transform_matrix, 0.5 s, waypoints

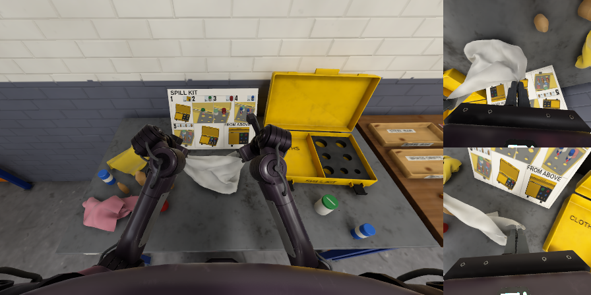R 507 -88 206, 44 22 -87, 50 -87 3, 2. L 507 142 201, 44 -21 -87, 48 87 3, 2. Base. Head 0 52. Camera 130 0 717, 62 0 -78, 0 -100 0
right matrix: 0.748 0.498 0.439 0.507 0.449 -0.866 0.219 -0.088 0.489 0.033 -0.872 0.206; gripper: 0.002
left matrix: -0.757 0.485 0.438 0.507 0.438 0.874 -0.209 0.142 -0.484 0.034 -0.875 0.201; gripper: 0.002
base: 0.000 0.000 0.000
head: 0.000 0.899

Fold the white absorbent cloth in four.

right matrix: 0.754 0.305 0.581 0.545 0.217 -0.951 0.219 -0.092 0.620 -0.039 -0.784 0.262; gripper: 0.004
left matrix: -0.762 0.289 0.579 0.543 0.205 0.956 -0.208 0.145 -0.614 -0.039 -0.789 0.261; gripper: 0.003
